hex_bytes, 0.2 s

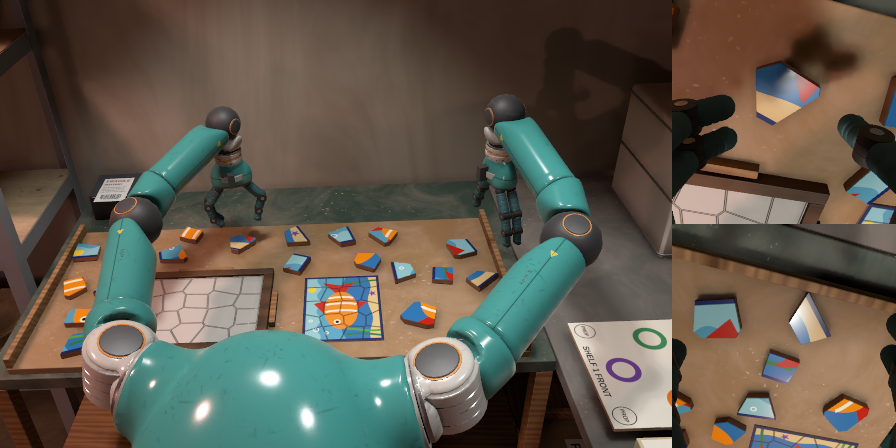R 292 748 1145, 0 100 2, 30 2 -96, 126, tips 0 -75 146, 12 74 147, -12 74 147. L -257 807 1276, 1 100 0, 98 -1 18, 65, tips 0 44 144, 12 -38 141, -12 -38 141. Base. Camera 900, -2 55 84, 100 4 0

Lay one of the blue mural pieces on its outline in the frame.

8017F87FC8008008000008008008008008008008008008007FC80B85F8008008007DF8007EA7EB800800800800800800800800800
